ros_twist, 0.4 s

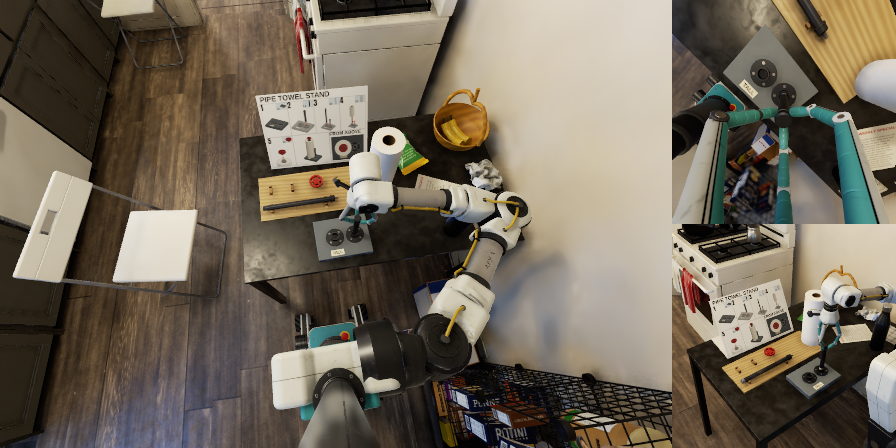R 449 -141 181, 0 0 -100, 34 -94 0, 22, tips 0 -17 198, 14 8 199, -16 9 199. Camera 88 -15 1075, 37 -5 -93, -15 -99 0

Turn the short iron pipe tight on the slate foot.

twist: {linear: {x: -0.001, y: -0.001, z: 0.000}, angular: {x: 0.00, y: 0.00, z: 1.20}}
gripper: {position: 0.026}
thumb: {thumb_x: 0.000, thumb_y: -0.040, thumb_z: 0.009}
index: {index_x: 0.052, index_y: 0.022, index_z: 0.018}
middle: {middle_x: -0.048, middle_y: 0.037, middle_z: 0.017}
